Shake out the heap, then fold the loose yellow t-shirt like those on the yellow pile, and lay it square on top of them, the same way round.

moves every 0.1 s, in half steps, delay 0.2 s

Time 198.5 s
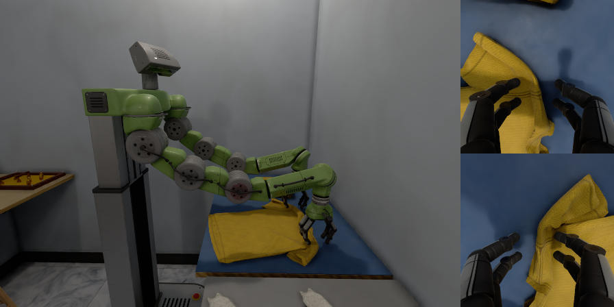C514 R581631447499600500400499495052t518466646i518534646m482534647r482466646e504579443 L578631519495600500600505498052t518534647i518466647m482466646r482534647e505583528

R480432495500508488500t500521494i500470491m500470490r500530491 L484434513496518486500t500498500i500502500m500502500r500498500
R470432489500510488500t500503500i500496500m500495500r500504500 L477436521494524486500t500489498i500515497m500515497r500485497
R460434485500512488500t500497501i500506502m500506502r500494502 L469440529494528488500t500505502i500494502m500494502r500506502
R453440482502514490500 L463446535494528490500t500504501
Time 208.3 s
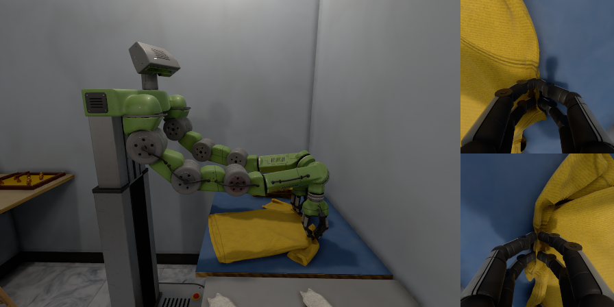C514 R583634456503600500400503506000t519493647i518508648m482505647r482492648e504573447 L584636506501600500595499532000t519502645i518494648m482493648r482508648e507574522

R520498503500502492500 L504498504498496496500
R520498503500504492500 L504498504500498496500
R518500503500504492500 L504498504500498496500
R518500501500502490500 L504496504500496496500
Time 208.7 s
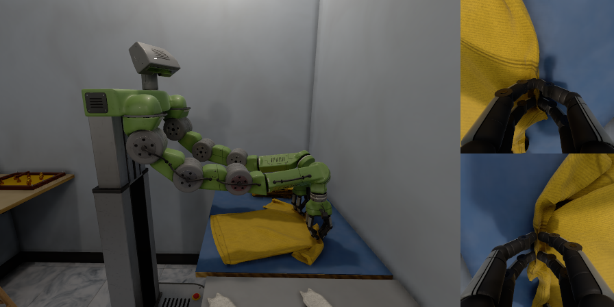C514 R588635457508600500401508507000t519493647i518508647m482505647r482492648e505572448 L586636506504600499594497535000t519502645i518494648m482493648r482508648e507575522

R520498503500502490500 L502498504
R516498503500502492500 L502498502500498498500
R514498500498504494500 L502498502500498498500
R510498500 L502498502500498498500
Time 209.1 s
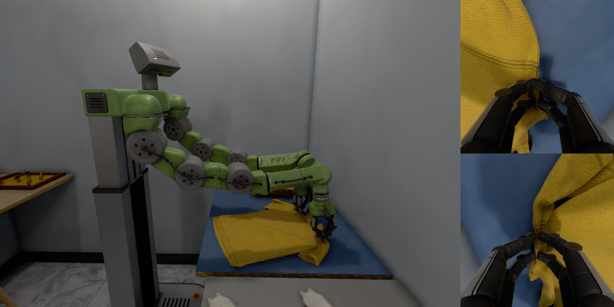C514 R593635457514599500401514509000t518493647i518508647m482505647r482492648e507571448 L587636507506600500593495536000t519502645i518494648m482493648r482508648e507575522

R504500500500502496500 L500498502500498498500
R500498500
hold
hold
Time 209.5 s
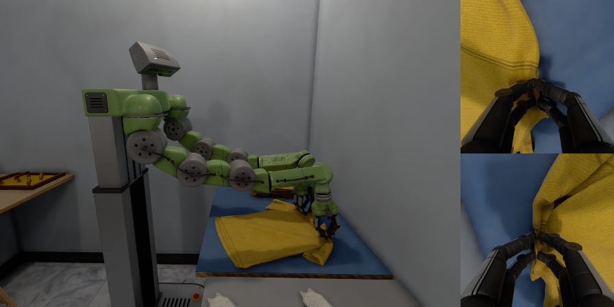C514 R595635457517599499402517511000t518493647i518508647m482505647r482492648e507570448 L588636507507600500592494538000t519502645i518494648m482493648r482508648e508575522

hold
hold
hold
hold
R496498500
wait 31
L498498502i500556438
L500498502500500498500t500467474i500551451m500552450r500448450
L502498502t500494493i500524481m500525481r500474481
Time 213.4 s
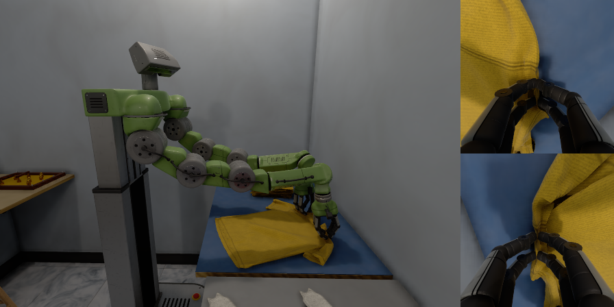C514 R595635457517599499402517511000t518493647i518508647m482505647r482492648e507570448 L588636507507600500592494538000t519502645i518494648m482493648r482508648e508575522

L502498502500500498500t500523501i500484498m500485498r500515498
L504498504500500496500t500529501i500472499m500474498r500526498
L504500504m500470499r500531499
L504500504500500496500t500514501m500479501r500521501
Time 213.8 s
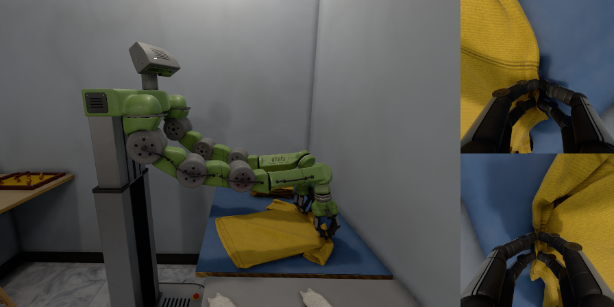C514 R595635457517599499402517511000t518493647i518508647m482505647r482492648e507570448 L590636508509600500592492538016t519519645i518487645m482485645r482515645e508575523

L504498502m500493500r500507500
L502498502m500500501
L500498502i500498500
hold
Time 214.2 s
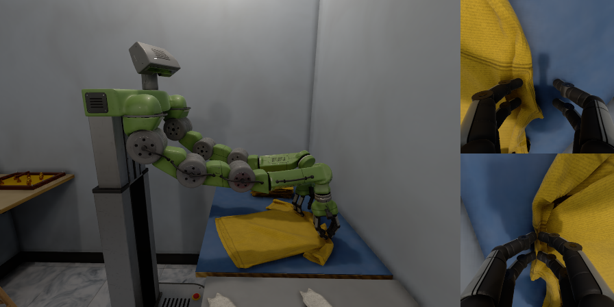C514 R595635457517599499402517511000t518493647i518508647m482505647r482492648e507570448 L591636508510599500592491538049t519533646i518468646m482466646r482534646e508574523

Lm500501500
hold
Li500499501
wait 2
L494486502500502498500t500495500i500505500m500505500r500496500
L492472504500506496500
L490454506500508496500i500506500m500505500r500496501
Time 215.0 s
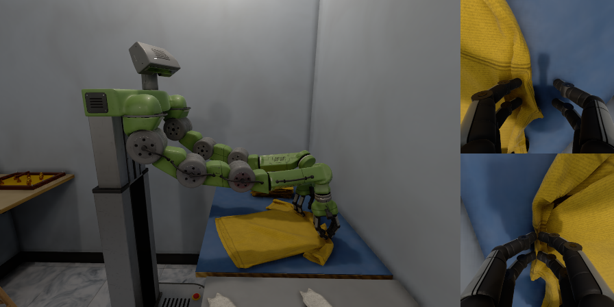C514 R595635457517599499402517511000t518493647i518508647m482505647r482492648e507570448 L591636508510599500592491538050t519533646i518467647m482467647r482534646e508574523

L484442507500512496500t500495500i500505500m500505500r500496500
L476440503500520496500t500495500i500505500m500505500r500496500
L468448499500528496500t500495500i500505500m500505500r500495500
L458458493500532496500t500495500i500505500m500505500r500495500
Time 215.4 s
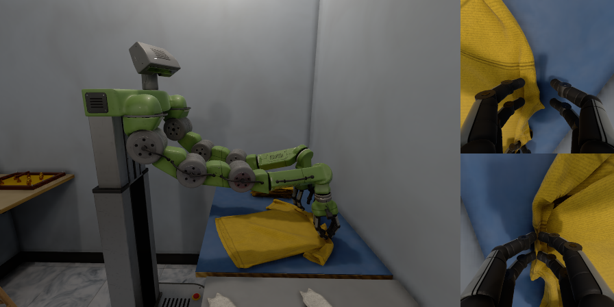C514 R595635457517599499402517511000t518493647i518508647m482505647r482492648e507570448 L589626509514599499594487531037t519527646i518474647m482473647r482529647e505577524

L450468488498534496500t500495500i500505500m500505500r500496500
L440474486496536496500t500495500i500505500m500505500r500495500
L434476484496536498500t500495500i500505500m500505500r500495500
L429480482498536498500t500495500i500505500m500505500
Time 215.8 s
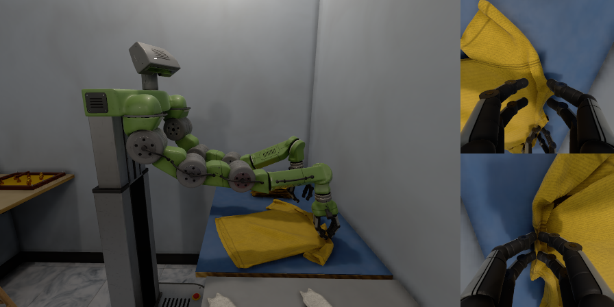C514 R595635457517599499402517511000t518493647i518508647m482505647r482492648e507570448 L581618508517598494598484508025t519520646i518479647m482478647r482524646e497582525

L425482478498534498500t500496500i500505500m500505500r500495500
L421486477496534498500t500496500i500505500m500505500r500495500
L419488477496536498500t500496500i500506500m500505500
L419490475498536498500t500496500i500506500m500505500r500495500
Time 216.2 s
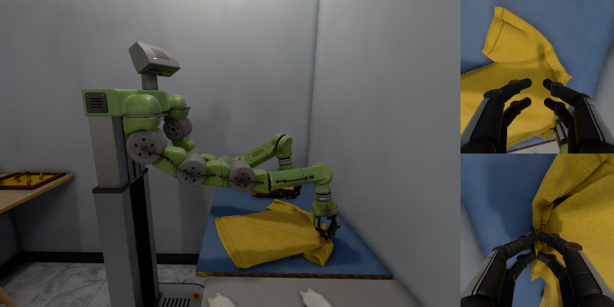C514 R595635457517599499402517511000t518493647i518508647m482505647r482492648e507570448 L566614504518598488597480484014t519515646i518485647m482484647r482519646e485587526

Re502498500 L421492475498536498500t500496500i500506500m500505500r500495500e442502504
Re502500500 L427496478496536498500t500496500i500506500m500505500r500495500e444496508
L431498478496536498500t500496500i500506500m500505500r500495500
L431502474496536496500t500496500m500505500r500495500
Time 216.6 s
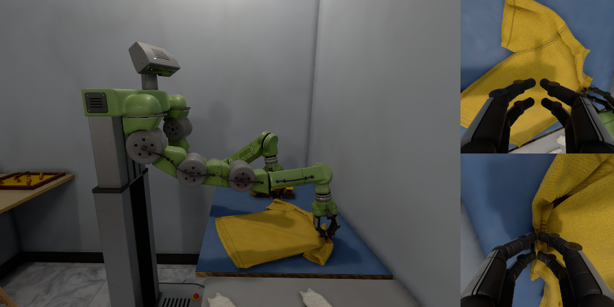C514 R595635457517599499402517511000t518493647i518508647m482505647r482492648e507570448 L549611498517597481589477460003t519510646i518491647m482489647r482513647e472589527

L433506470496534494500t500496500m500505500r500495500
L433510466496534494500i500502499r500495500
L433512464496534494500t500498499i500504498m500502499r500498499
L435514458494534492500t500495498i500508496m500506497r500494497
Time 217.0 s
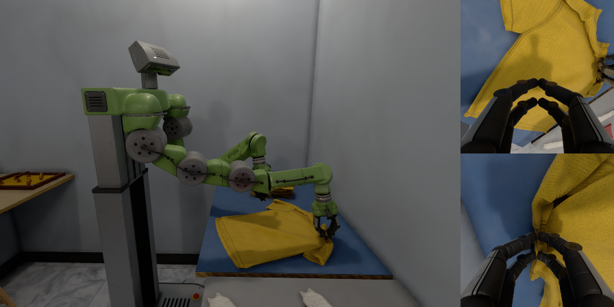C514 R595635457517599499402517511000t518493647i518508647m482505647r482492648e507570448 L535612493515596475575472440000t519507647i518494648m482494647r482508647e460592529

L435518454494534492500m500507497
L437522454494534494500
L441526454494534494500i500507497r500495498
L447530454494534492500
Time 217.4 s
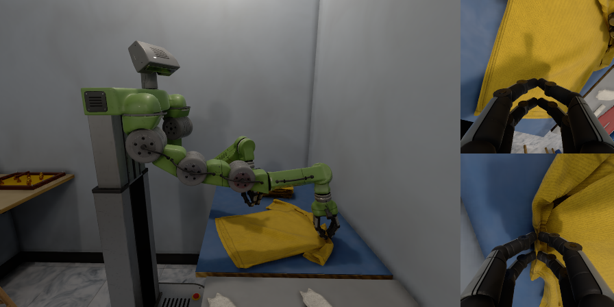C514 R595635457517599499402517511000t518493647i518508647m482505647r482492648e507570448 L521616483514594468555466424000t519506647i518494647m482495647r482507646e451597530

L451532454494534492500t500496498m500505498
L459534459496534492500i500506497
L467536463496532492500
L475544469496528494500t500497498
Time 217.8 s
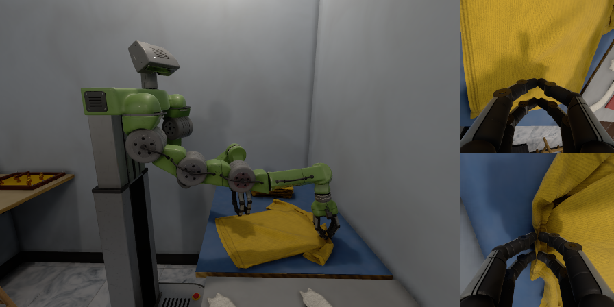C514 R595635457517599499402517511000t518493647i518508647m482505647r482492648e507570448 L511622474511592462533460414000t519506647i518494647m482495647r482508646e444602531

L483546477496520496500r500496498
L488540486498514498500
L492532492500508498500
L496518496
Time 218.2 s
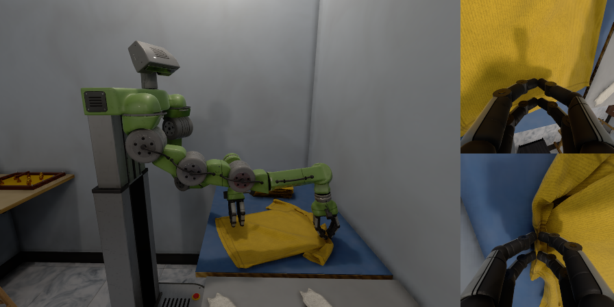C514 R595635457517599499402517511000t518493647i518508647m482505647r482492648e507570448 L506631467507591458515458411000t519507646i518494647m482495647r482508646e442606532

hold
Li500505497
Lt500497498m500504497
Li500505498m500504498
Li500505498m500504498
hold
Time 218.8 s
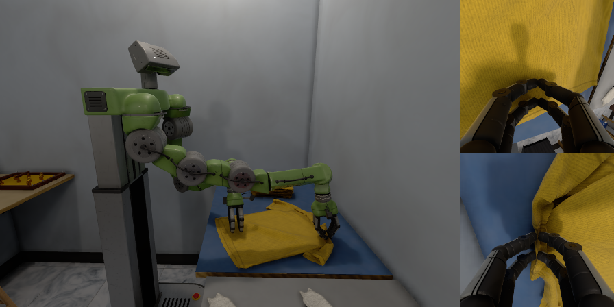C514 R595635457517599499402517511000t518493647i518508647m482505647r482492648e507570448 L506635467506591458513458410000t519507646i518494646m482495646r482508646e441606532

L500500500t500498499
Lm500504498
Li500504498r500496498
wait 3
L498500500r500497499
L498502498
hold
L500502498
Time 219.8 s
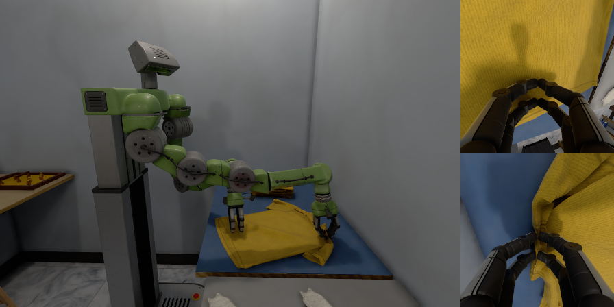C514 R595635457517599499402517511000t518493647i518508647m482505647r482492648e507570448 L506635467506591458513458410000t519507646i518494646m482495646r482508646e442606532

hold
L498502500
L498502498
L498504498
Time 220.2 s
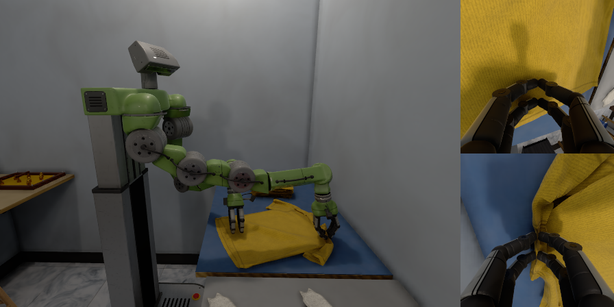C514 R595635457517599499402517511000t518493647i518508647m482505647r482492648e507570448 L506636466507591458513458410000t519507646i518494646m482495646r482508646e442607532

hold
L498502500m500503498
L498502498
L498502498
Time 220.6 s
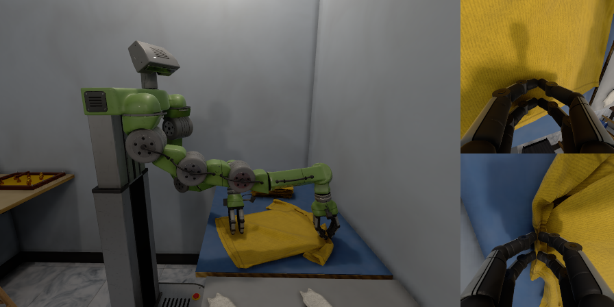C514 R595635457517599499402517511000t518493647i518508647m482505647r482492648e507570448 L506636466506591458513458410000t519507646i518494646m482495646r482508646e442607532

L498502498t500490495i500517492m500515493r500485493
Lt500473483i500539472m500537473r500463474
Lt500461467i500551446m500550448r500450449
Lt500459464i500552442m500550444r500449445
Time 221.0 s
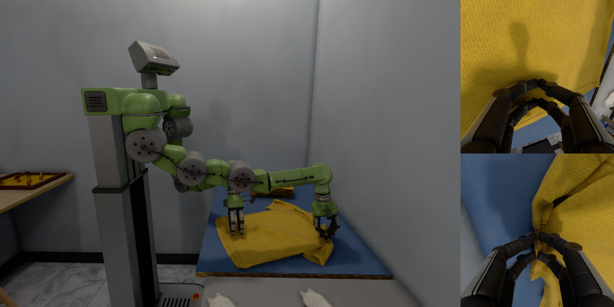C514 R595635457517599499402517511000t518493647i518508647m482505647r482492648e507570448 L506637466506591458513458410000t519506645i518497645m482497645r482506645e442607532

Lt499460465r500449446
Lt499460466m500549445
Lt499461467m500549446
L500502500
Lt500460467i500553442m500550446
L498502498
hold
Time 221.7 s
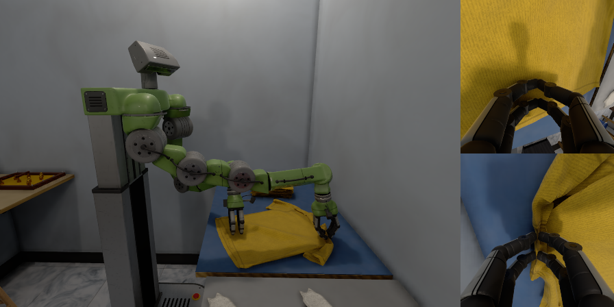C514 R595635457517599499402517511000t518493647i518508647m482505647r482492648e507570448 L506637466506591458513458410000t518504644i518496645m482498644r482506645e442607532

L498502500
L498502500
hold
hold
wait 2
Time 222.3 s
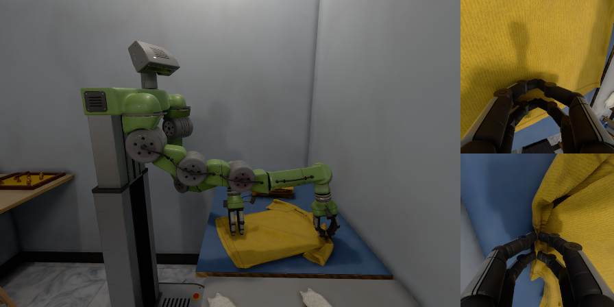C514 R595635457517598499402517511000t518493647i518508647m482505647r482492648e507570448 L506638465507591458513458410000t518505644i518496645m482498644r482506645e442607532

L498502500
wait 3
L496502500
R496498498 L494502500500502500500
L490502502
R496500498 L486502504500502502500
R496500496 L484504505
R494500496500502500500 L482504505500502502500
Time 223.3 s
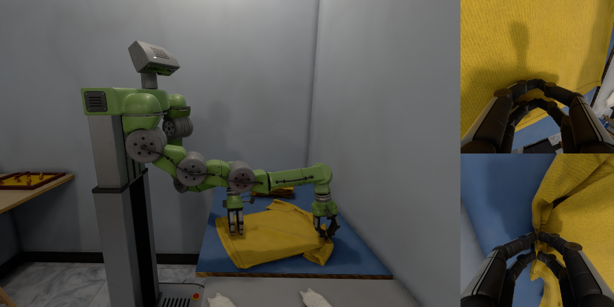C514 R595635457517598499402517511000t518493647i518508647m482505647r482492648e507570448 L505638466506591458512458410000t518505644i518496645m482498644r482506645e441607533

R494498496 L480504507
R494498496500502498500 L482504509500502500500
R494498494502502498500 L484504511500504502500
R494500494502504500500 L486504514500504502500
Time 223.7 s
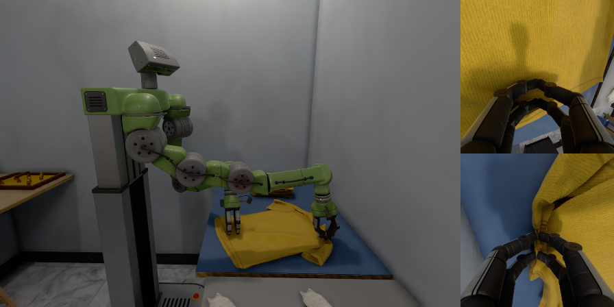C514 R594635456518598499402517512000t518493647i518508647m482505647r482492648e506572448 L501638467506591458510457410000t518505644i518496645m482498644r482506645e438607535

R494500492500504502500 L489504516500504502500
R494498492500504502500 L491504518500506502500
R494498494500506502500 L493504518500508502500
R494500494500506502500 L493504518500508500500
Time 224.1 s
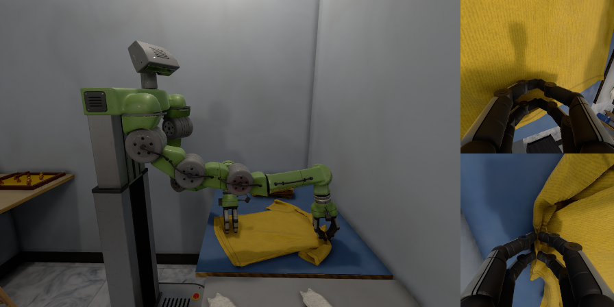C514 R593635455517599500402516515000t518493647i518508647m482505647r482492648e506573447 L500638470504590457507457410000t518505644i518496645m482498644r482506645e436607536

R494500492502504502500 L493504518502506500500
R494500492502504502500 L493504518502506502500
R494498492500504502500 L493504518500506502500
R494498492500504502500 L493504518500506500500
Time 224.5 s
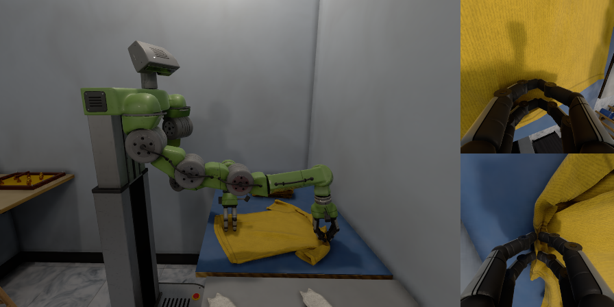C514 R593635453515599500403515519000t518493647i518508647m482505647r482492648e506572446 L499638473501591458503458409000t518505644i518496645m482498644r482506645e435607537

R494500492500504502500 L493504520500506500500
R494500494500504502500 L493504520500506502500
R494500494500504502500 L493504516
R494500494500504500500 L494504514502504502500
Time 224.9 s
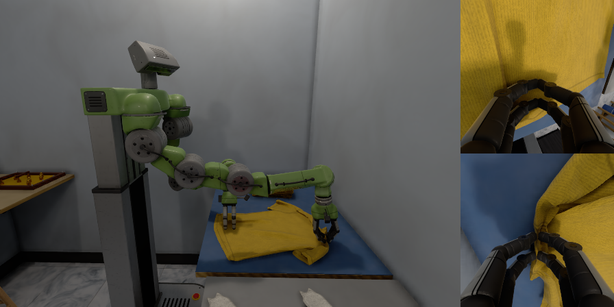C514 R592636452513599500403513521000t518493647i518508647m482505647r482492648e507572445 L498638477500590457498457410000t518505644i518496645m482498644r482506645e433606538

L494504512
R496498498502502500500 L494504508
hold
hold
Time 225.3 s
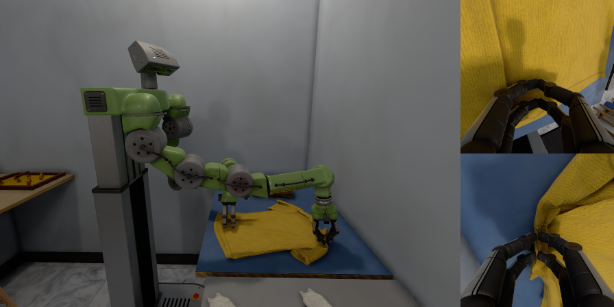C514 R591636451513599500404512524000t518493647i518508647m482505647r482492648e506573445 L497638479499591458497458410000t518505644i518496645m482498644r482506645e433606538

hold
L498504502500500500500
hold
Rt500545462i500443439m500445438r500557438
R500500500t500533476i500454460m500455460r500547460
Rt500503495i500486489m500487489r500515489
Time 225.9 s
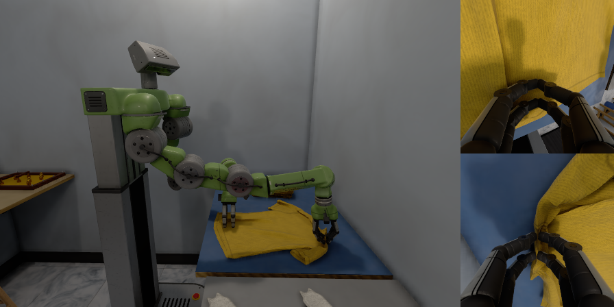C514 R591636451513599500404512524000t518493647i518508647m482505647r482492648e506573445 L497638479499590457497457410000t518505644i518496645m482498644r482506645e432606538

R502500498t500479500i500518499m500522499r500482499
R502500498t500475500i500524500m500527500r500476499
R504498500498500498500t500473501i500530502m500530501r500472500
R504498500t500489500i500515501m500516501r500485500
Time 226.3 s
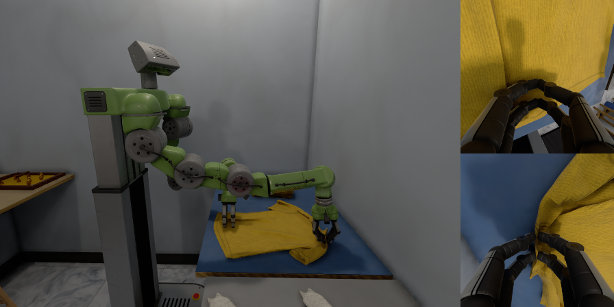C514 R592636450513599500404512524010t518485646i518511645m482511645r482488645e507572444 L497638479499590457497457410000t518505644i518496645m482498644r482506645e432606538

R504498500t500499500i500505500m500504500r500496500
R504500500r500502500
Ri500499500
R500500500t500501500
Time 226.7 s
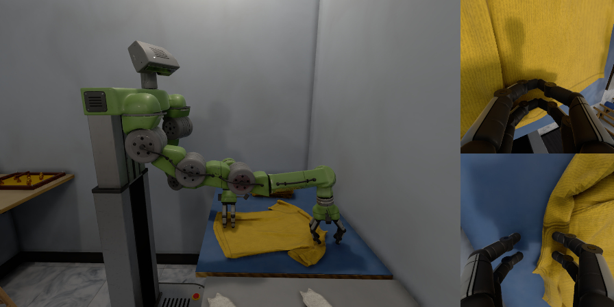C514 R593636450513599499404513524048t518468646i518532647m482532646r482468646e508570445 L497638479499590457497457410000t518505644i518496645m482498644r482506645e432606538

R498500500i500499500
Ri500499500
hold
Ri500499500
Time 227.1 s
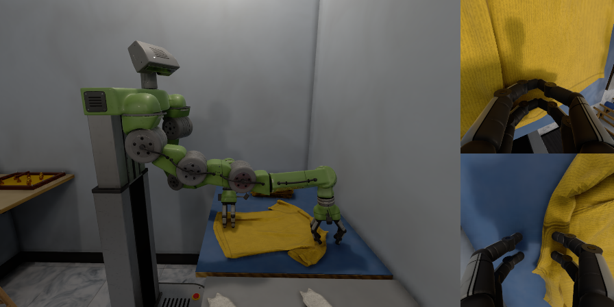C514 R594636450513599499404513524046t518469647i518531646m482531646r482469646e508569445 L497638479499590457497457410000t518505644i518496645m482498644r482506645e432606538

hold
Ri500498500
R498498500
R498490498500502498500
R498480496500504496500
R496466494502508496500i500501500
R492454490502510496500i500501500
R489448482502516496500
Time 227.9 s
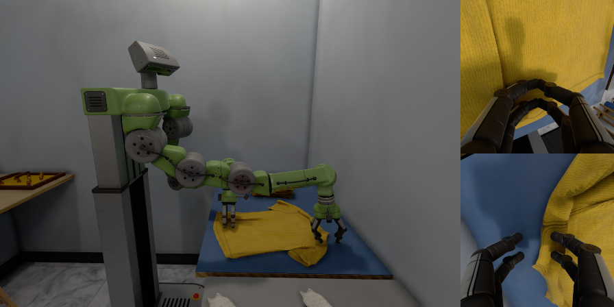C514 R594632450515599499405515527044t518469647i518530646m482531646r482469646e507571444 L497638479499590457497457410000t518505644i518496645m482498644r482506645e432606538

R485448475502520496500
R477452471502526500500
R469458467504530502500
R461466461504530504500
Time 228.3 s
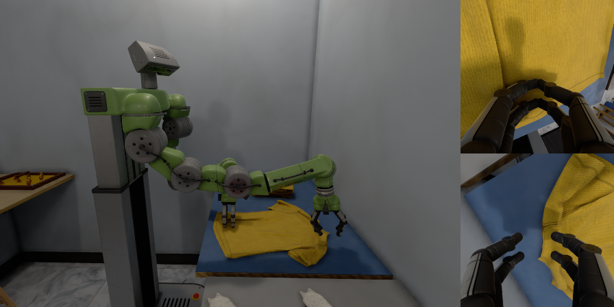C514 R591622445518598499410517540045t518469647i518530646m482531646r482469646e504574442 L497638479499590457497457410000t518505644i518496645m482498644r482506645e432606538

R457474459502528504500
R457484463502524504500
R461490467502518502500
R471494473500514502500
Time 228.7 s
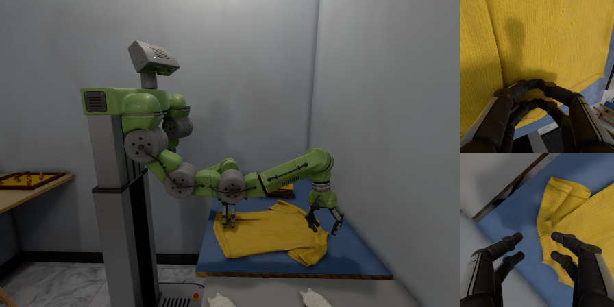C514 R583616437516599498420514558045t518469647i518530646m482531646r482469646e499577438 L497638479499590457497457410000t518505644i518496645m482498644r482506645e432606538

R479496481500510502500
hold
R496500498
R498500500500500502500
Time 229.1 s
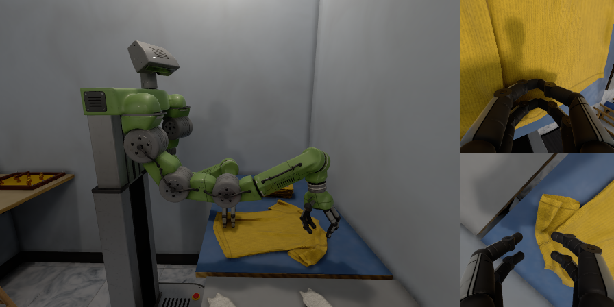C514 R578615432515599497424513564045t518469647i518530646m482531646r482469646e496579436 L497638479499590457497457410000t518505644i518496645m482498644r482506645e432606538

hold
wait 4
R500500502
hold
hold
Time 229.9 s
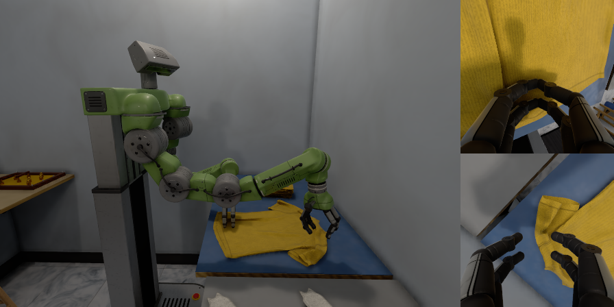C514 R578615432514599497424513564045t518469647i518530646m482531646r482469646e496579436 L497638479499590457497457410000t518505644i518496645m482498644r482506645e432606538

hold
L498496504
L498484508502500502500
L500470512504500500500
L503458516506500500500
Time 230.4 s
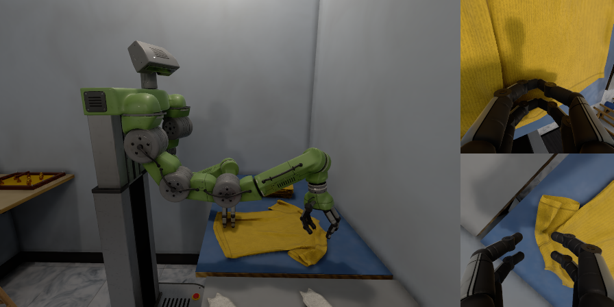C514 R578616432514599497424513564045t518469647i518530646m482531646r482469646e496579436 L497637480499591458497458409000t518504644i518496645m482498644r482506645e433605538

L511448518508494498500
L517442517508488496500
L525444517508486494500t500462469i500550447m500548449r500451450
L533450517508484494500t500467475i500546457m500544459r500455460
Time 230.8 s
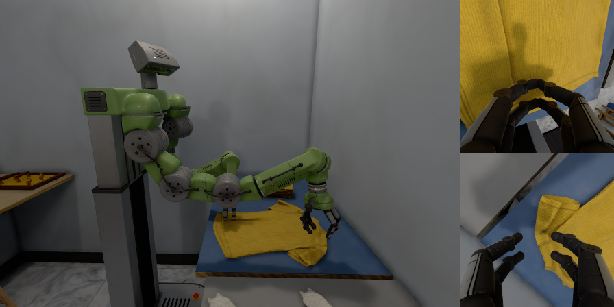C514 R578615432514599497424513564045t518469647i518530646m482531646r482469646e496579436 L499628483501592462499462408000t518504644i518496645m482498644r482506645e435601537

L539454519508484492500t500472480i500540466m500538468r500461468
L545458520508484492500t500478485i500533475m500531476r500468476
L549462518508484492500t500484490i500525483m500523484r500476484
L552466516506484492500t500491494i500517490m500514491r500485491
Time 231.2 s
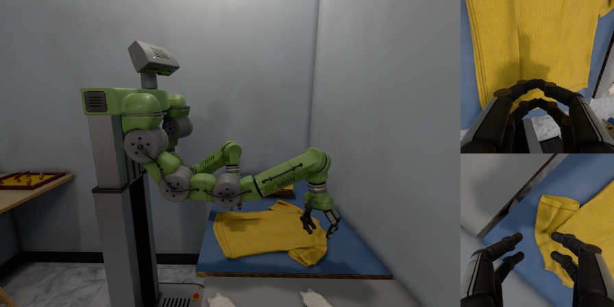C514 R578616432514599497424513564045t518469647i518530646m482531646r482469646e496579436 L507618487509594468508467406000t519505644i518496645m482497644r482506645e441596534

L548474514506486494500t500497498i500507497m500505497r500495497
L542480513506490496500t500502500i500500501m500499500r500501500
L532486509504492496500t500509501i500494502m500492502r500508502
L522490507502494496500t500506501m500494502r500505502
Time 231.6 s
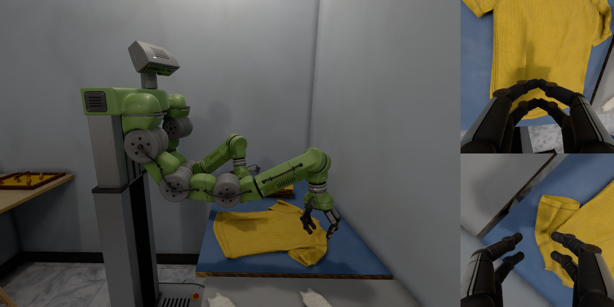C514 R578616432514599497424513564045t518469647i518530646m482531646r482469646e496579436 L518611491516595474517471406000t519507644i518496645m482496644r482508645e448592532

L510494504i500497501m500497502
L502496502t500502501m500499501
Lt500501501i500502500m500501500r500498500
Lt500500501m500503500
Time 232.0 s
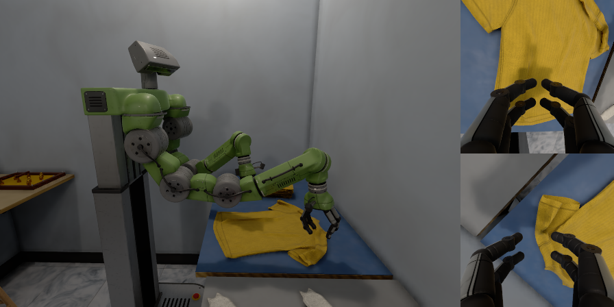C514 R578616432514599497424513564045t518469647i518530646m482531646r482469646e496579436 L523610492518595476520472406007t519514645i518491647m482490647r482513647e450591531

Lt500503500i500503500r500497500
Lm500503500r500497500
Lt500502500m500503500r500496500
Lt500502500r500496500
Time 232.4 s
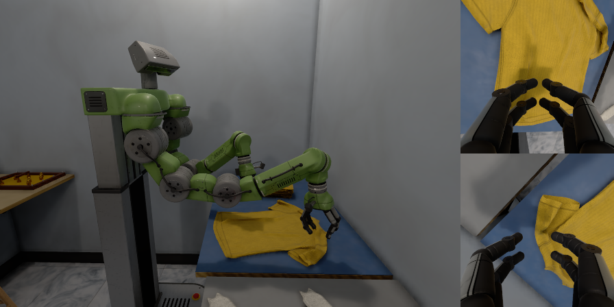C514 R578616432514599497424513564045t518469647i518530646m482531646r482469646e496579436 L523610492518595476520472406007t519516646i518494647m482493647r482510647e450591531

Li500501499r500496500
Lt500491496i500516492m500515492r500486493
Lt500472486i500538472m500537473r500463474
Lt500460472i500548449m500550448r500451450
Li500543452m500549448r500452450
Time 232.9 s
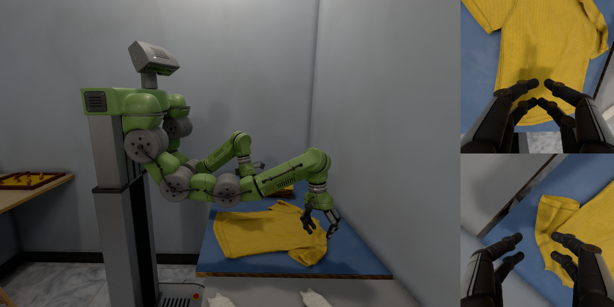C514 R578616432514599497424513564045t518469647i518530646m482531646r482469646e496579436 L523610492518595476520472406000t519514645i518501644m482495646r482506646e450591531

Lt500470479i500538463m500543459r500457460
Lt499476485i500531473m500537469r500463470
Lt499483490i500525481m500530477r500471478
Lt500489494i500517488m500522485r500479486
Lt500496497i500508494m500513491r500488492
Lt500502500i500498500m500503498r500497498
Lt500506501i500493503m500498500r500502500
Li500493503m500498500r500502500
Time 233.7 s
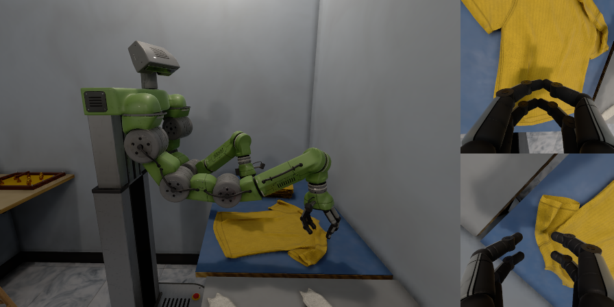C514 R578616432514599497424513564045t518469647i518530646m482531646r482469646e496579436 L523610492518595476520472406000t519514644i518502642m482496644r482507644e450591531

Lt500503501i500496502
Lt500481491i500523484m500524483r500476484
Lt500465478i500542460m500542461r500457462
Lt500461471i500545449m500546449r500453450
